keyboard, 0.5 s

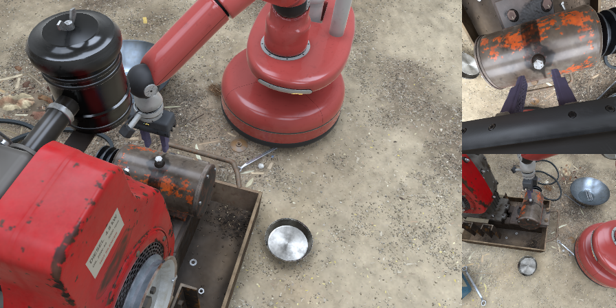R -195 870 715, 0 100 0, -94 0 33, 40. Camera 1249, 0 79 62, 100 0 0

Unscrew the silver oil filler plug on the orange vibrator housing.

> a3 f40 s5 x8
